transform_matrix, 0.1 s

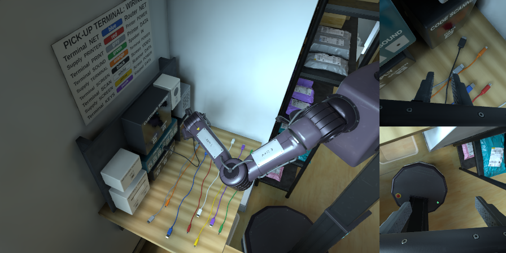R 263 -20 109, 2 -17 -99, 35 -92 16, 110. L 541 398 135, 43 -7 -90, -16 -99 0, 30. Base. Camera -181 835 1110, 59 -35 -73, -51 -86 0
right matrix: 0.935 0.354 0.021 0.263 0.352 -0.921 -0.166 -0.020 -0.039 0.163 -0.986 0.109; gripper: 0.110
left matrix: 0.890 -0.159 0.428 0.541 -0.143 -0.987 -0.068 0.398 0.433 0.000 -0.901 0.135; gripper: 0.030
base: 0.000 0.000 0.000

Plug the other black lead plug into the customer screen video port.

right matrix: 0.935 0.353 0.021 0.263 0.352 -0.921 -0.166 -0.020 -0.040 0.162 -0.986 0.109
left matrix: 0.849 -0.286 0.444 0.566 -0.252 -0.958 -0.136 0.373 0.465 0.003 -0.886 0.101
